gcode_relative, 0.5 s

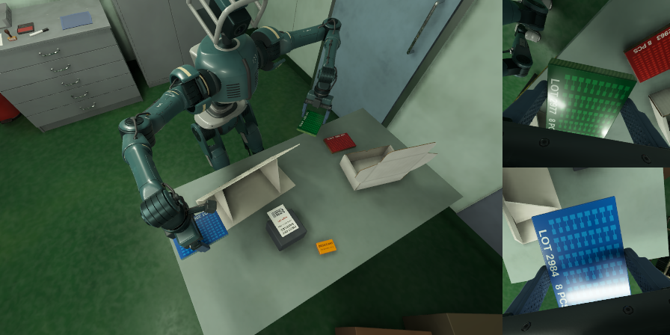R 499 -519 321, 5 20 -98, 97 -23 1, 95. L 361 235 152, 10 -18 -98, 95 31 4, 95. Base. Camera 762 -571 988, -40 39 -83, 69 73 1

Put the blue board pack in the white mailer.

T1 G91 G1 X0.1 Y-0.4 Z0.0 A0.0 B0.0 C0.0 S86.8
T2 G91 G1 X0.0 Y0.0 Z0.0 A0.0 B0.0 C0.0 S87.2
M100 (base) 13.4 27.5 4.7
